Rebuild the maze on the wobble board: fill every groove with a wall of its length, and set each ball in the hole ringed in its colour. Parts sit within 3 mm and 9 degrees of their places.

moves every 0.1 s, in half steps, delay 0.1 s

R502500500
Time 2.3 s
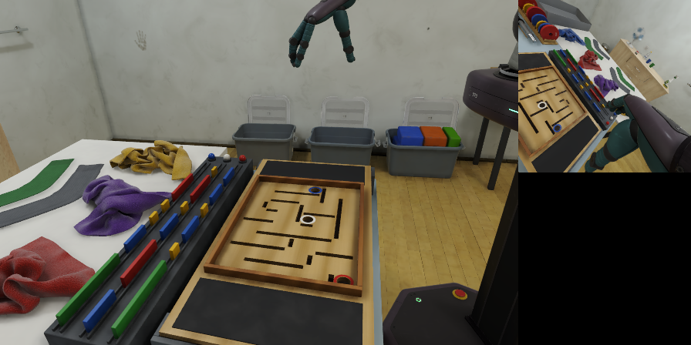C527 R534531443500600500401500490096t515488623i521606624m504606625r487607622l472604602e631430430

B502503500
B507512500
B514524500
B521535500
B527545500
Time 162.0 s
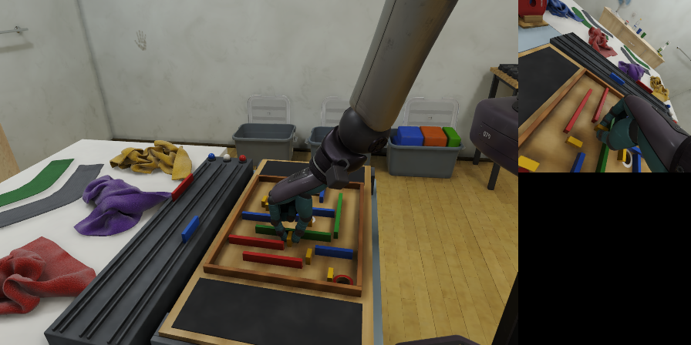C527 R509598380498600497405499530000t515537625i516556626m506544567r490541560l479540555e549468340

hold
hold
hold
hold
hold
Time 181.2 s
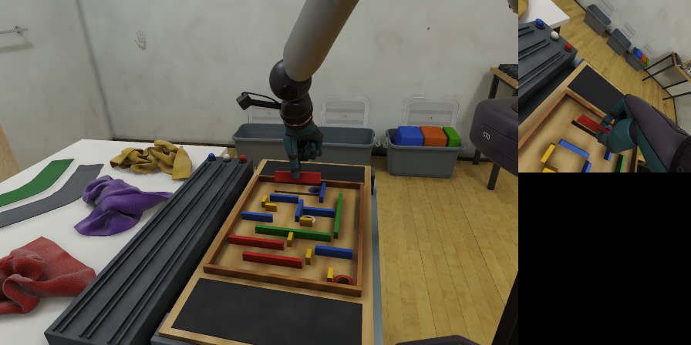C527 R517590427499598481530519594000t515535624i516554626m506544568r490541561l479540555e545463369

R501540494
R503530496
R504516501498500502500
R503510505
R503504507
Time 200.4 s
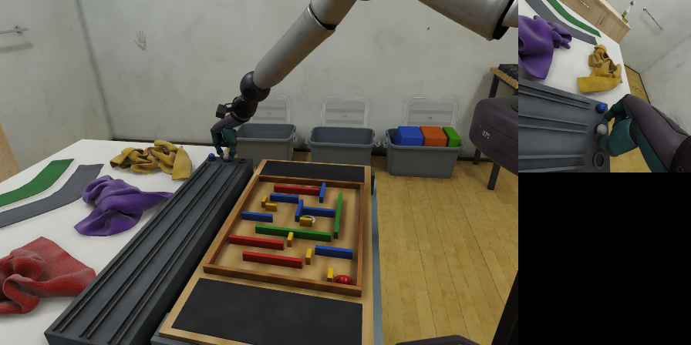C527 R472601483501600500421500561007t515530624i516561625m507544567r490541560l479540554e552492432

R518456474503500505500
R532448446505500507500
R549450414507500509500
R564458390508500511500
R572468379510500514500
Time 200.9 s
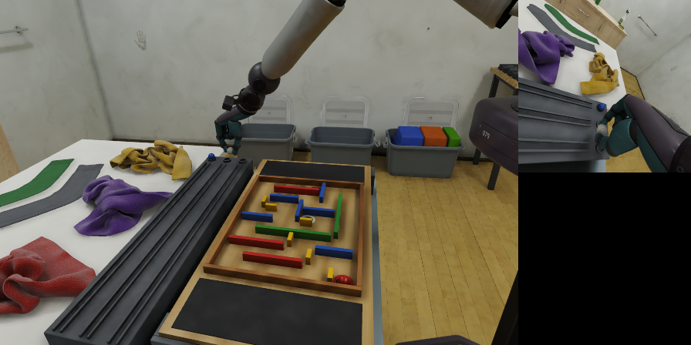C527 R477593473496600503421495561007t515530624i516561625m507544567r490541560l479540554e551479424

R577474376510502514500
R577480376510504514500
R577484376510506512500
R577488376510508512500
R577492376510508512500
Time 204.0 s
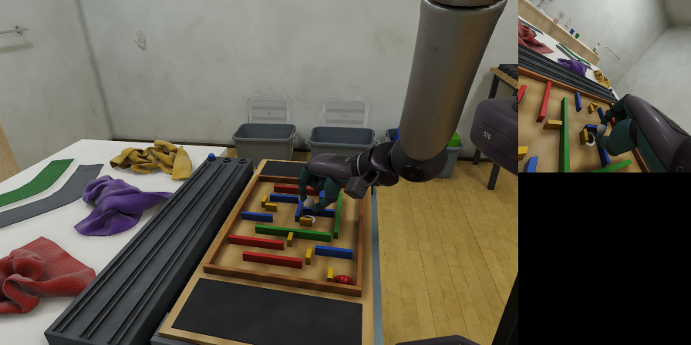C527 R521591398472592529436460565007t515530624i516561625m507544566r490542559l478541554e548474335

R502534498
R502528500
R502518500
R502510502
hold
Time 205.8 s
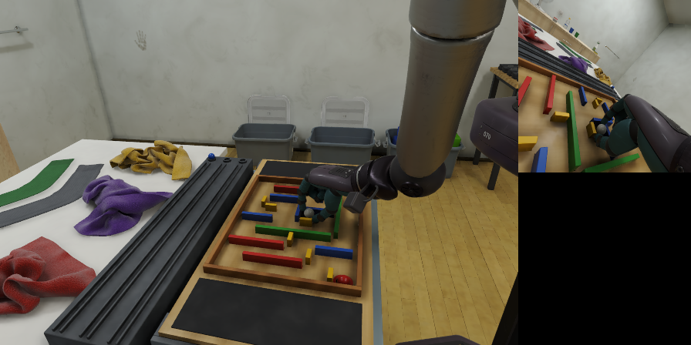C527 R521597397472591529436459566011t516528624i515565625m507544566r490542559l478541554e544481334

R489460519498500500500m500501504r500498504l500500502
R474458541496498497500m499499505r500498503l501498503
R454462570495496493500m499499504r500500502l501498503
R436468596491494491500m500500502r500500502l501499503
R425474612490494488500m500500502l500500502
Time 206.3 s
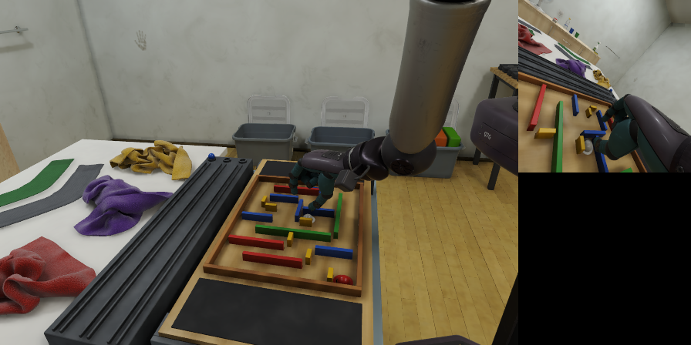C527 R517590402473592527435461566020t515522624i516571625m506543573r490540564l479539557e546472340

R422480618490494488500r500500502l500500502
R422486620492494489500m500500501
R422492620492494489500
R422494620492494489500
R422496620489494490500
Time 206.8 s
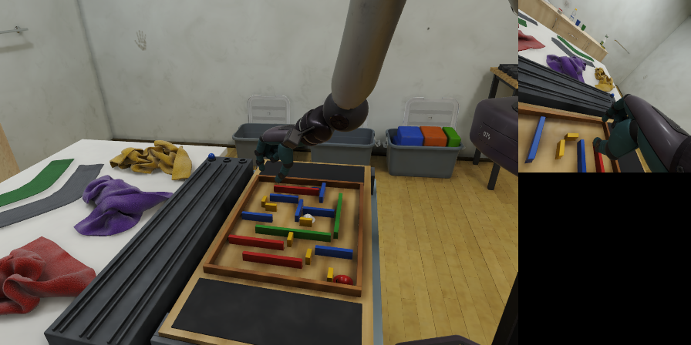C527 R501586426480596520429472565020t515522624i516571625m506543574r490540566l479539560e543465364

R420500618489494490500
R420502618489494490500
R420504618492494489500
R420506618492494489500
R423510616492494489500
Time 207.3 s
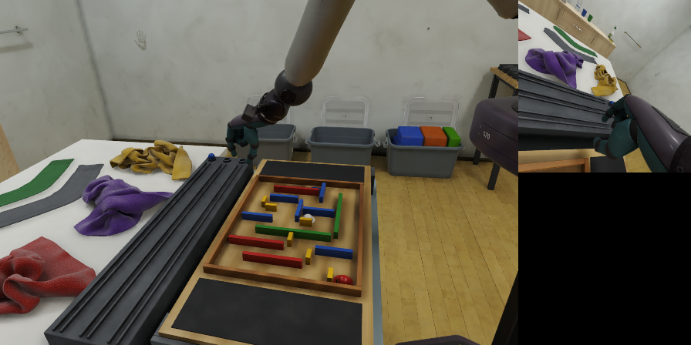C527 R484587451487599512425483563020t515522624i516571625m506543574r490540566l479539560e543467391

R421514616489494490500
R421518616489494490500
R423522612489494490500
R433528597491494493500
R448532577493496493500
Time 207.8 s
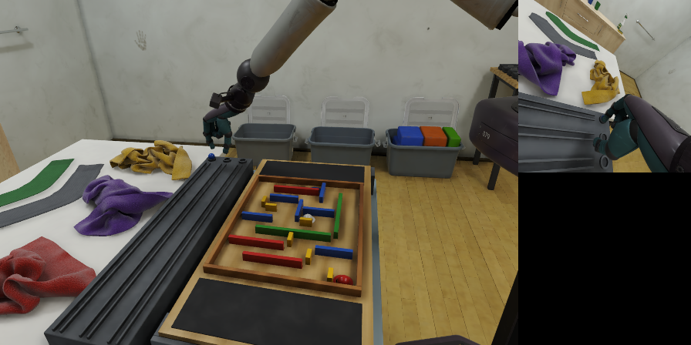C527 R467591475496600504421494561020t515522624i516571625m506543574r490540566l479539560e548482421

R467532548495496495500
R482524524
R493514507498498500500
hold
hold
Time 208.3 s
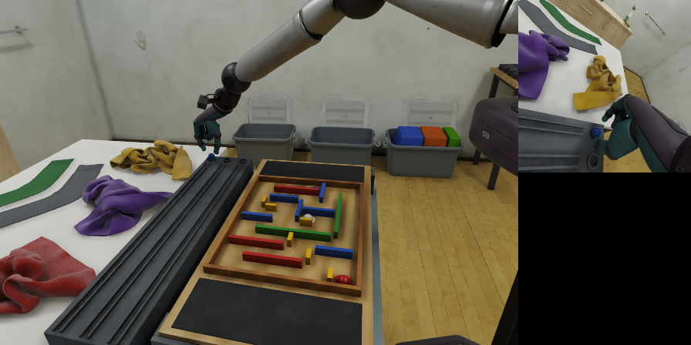C527 R460596486500600500419500559020t515522624i516571625m506543574r490540566l479539560e549500432

hold
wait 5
R503496494
hold
hold
hold
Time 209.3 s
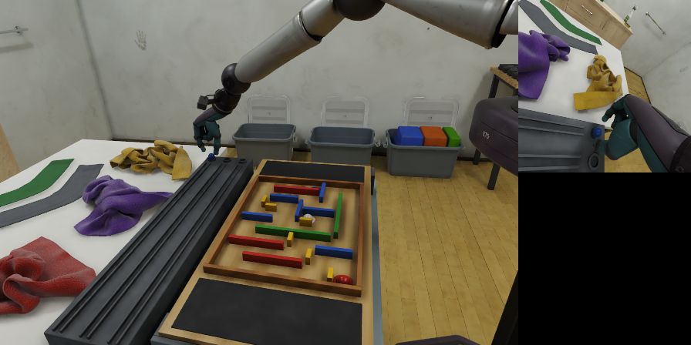C527 R460597486500600500419500559020t515522624i516571625m506543574r490540566l479539560e549500432

hold
R504512499t500504500i500495500
R506524501500502500500
R506530501t500504500i500495500
R504520501t500504500i500495500
R502510498i500495500
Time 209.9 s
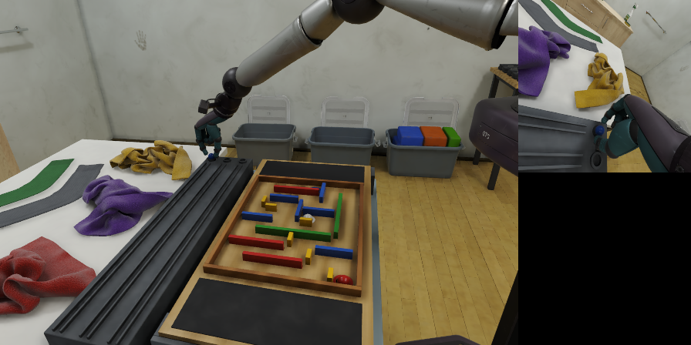C527 R460600486500600500420500559014t516526624i516566626m506543574r490540566l479539560e548502432

Rt499504500i500495500
Rt499504500i500494500
Rt500501500i500499499
Rt501503499i501495498m500500499r500501499l500500499
R502500498t501505499i501493498m500500497r500500497l500500497
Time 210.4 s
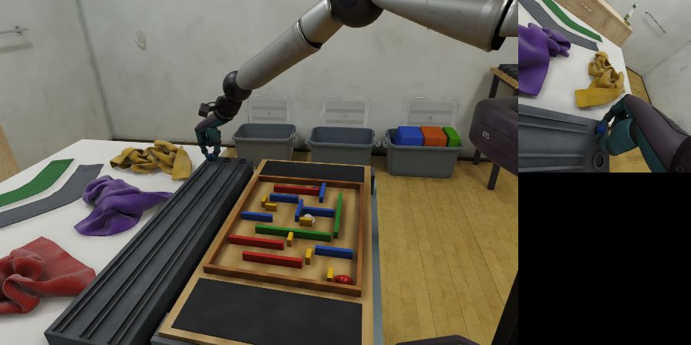C527 R460601486500600500420500560008t515529625i515562626m506543574r490540566l479539560e548503432

hold
Rt500505499m500500497r500500497l501500497
Rm500500497r500500497
Rm500500497l500501498
Rm500500497r499501498
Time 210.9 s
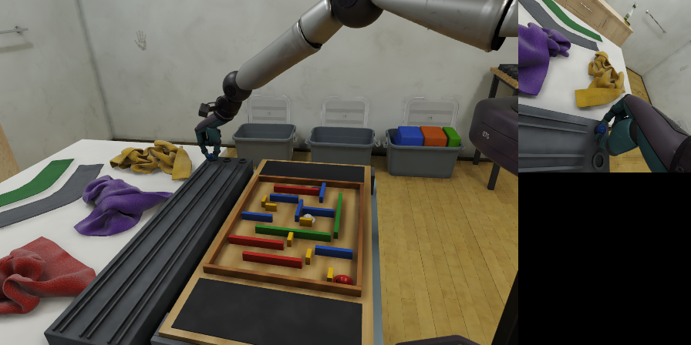C527 R460601486500600500420500560008t515530624i516561626m506544571r491540563l479539556e548503432

hold
R502494498
R502484498m500500499r500501498l500500499
R509470493
R521454483498500498500
R539448465497500493500
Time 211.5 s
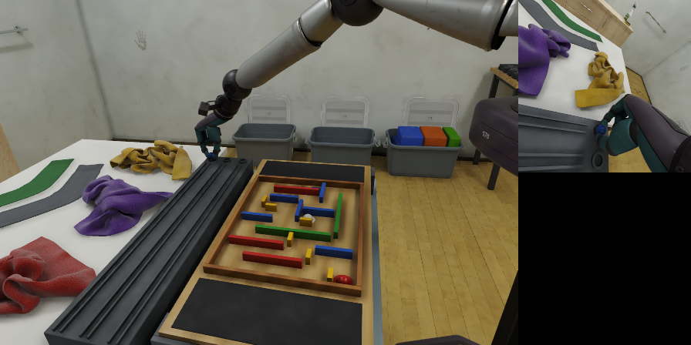C527 R460601486500600500420501559008t515530624i516561626m507544567r490541559l478540554e548502432

R563450444493500491500
R581458429492502489500
R593466418490502486500
R595472415488502484500
R595480415488500484500
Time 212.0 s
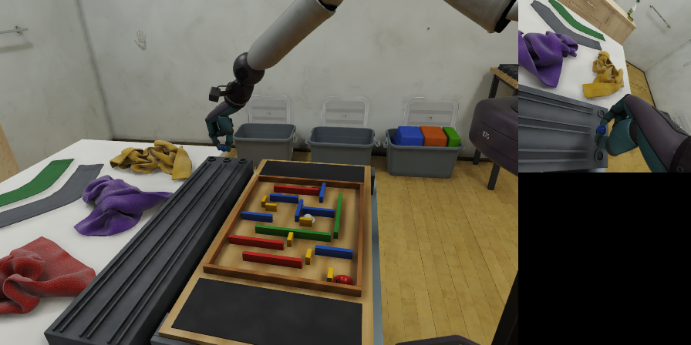C527 R473591475506600495420508560008t515529624i516560626m507544567r490541559l478540554e553482427

R595484415488500486500
R597488413490500486500
R597490413490502486500
R597494413490502486500
R597496413488502484500
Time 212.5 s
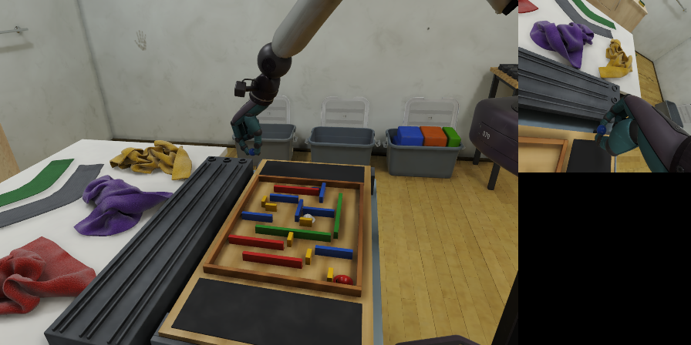C527 R493588457516598488422520559008t515529624i516560626m507544567r490541559l478540554e559465419

R597498413488500484500
R597500415488500484500
R597504415490500486500
R590508422490500486500
R579512431490500488500
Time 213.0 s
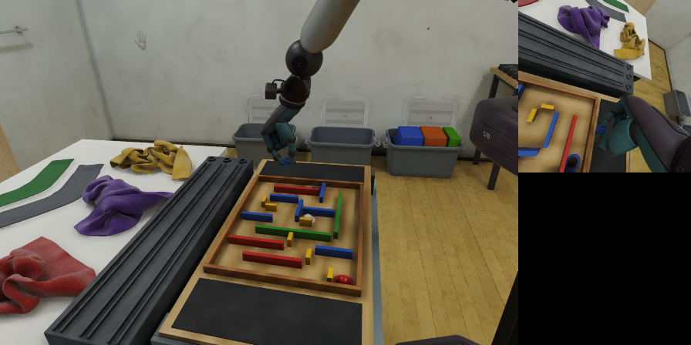C527 R514588438526595480425533558008t515529624i516560626m507544567r490541559l478540554e564455412

R558514448492500489500
R537514467
R521510483497500495500
hold
hold
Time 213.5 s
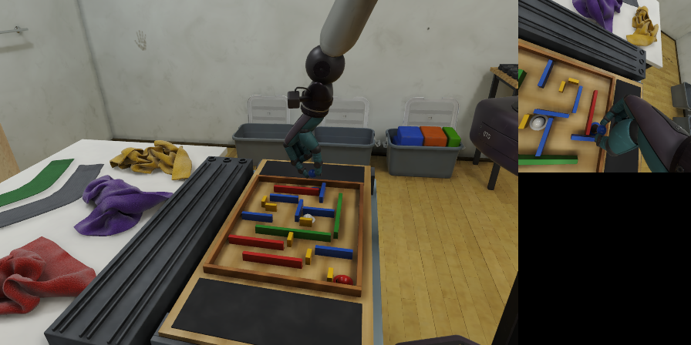C527 R526590427532592475428540556008t515529624i516560626m507544567r490541559l478540554e565452409

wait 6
R502500500
hold
hold
R502516500
R502530500502502500500
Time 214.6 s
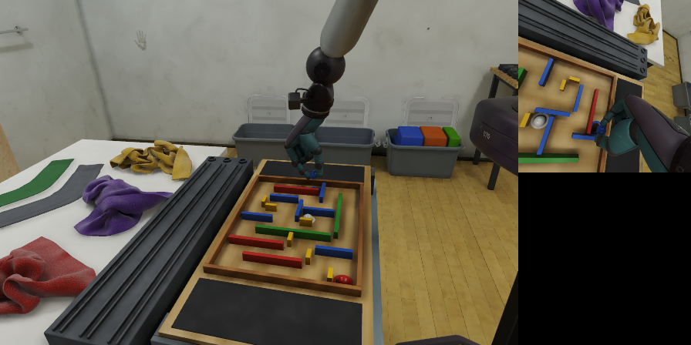C527 R526591427532591475428541556008t515529624i516560626m507544567r490541559l478540554e565453410

R502536498
R500528498
R502518498
R502510500
hold
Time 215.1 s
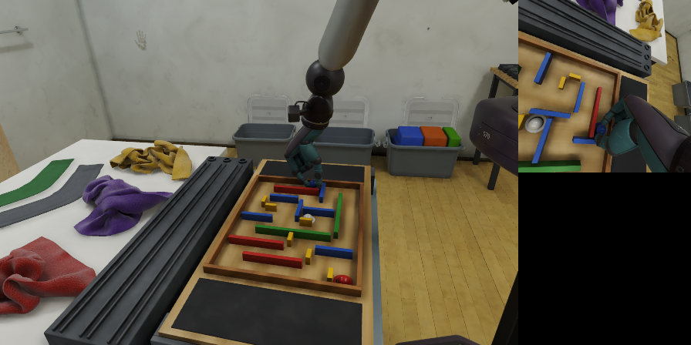C527 R526597427532591475428541557008t515529624i516560626m507544567r490541559l478540554e561457410

hold
hold
Rt501504499i500497499
R502498498t500502500i500499500
R502496498t500499500i500501500
R502492498t500497500i500503500
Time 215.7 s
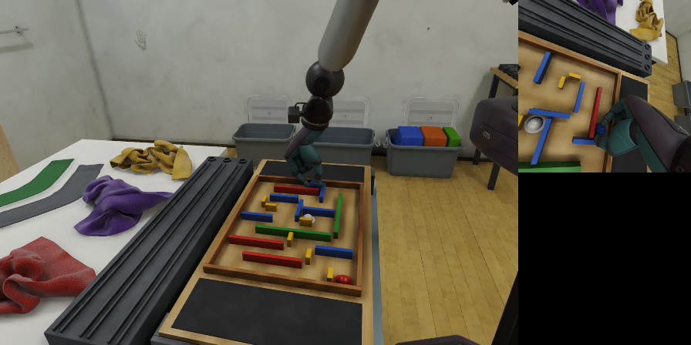C527 R526597427532591475428541557009t515529625i515561626m507544567r490541559l478540554e560457410

R502480500t500495500i500505500
R502468500t500485500i499518500m500500502r500500502l500500502
R505452497503500505500t500475500i499527500l500500503
R507438493507500509500t501470500i500533499m500500502l500500503
R515418482512500516500t501477499i501526498m500500505r500500502
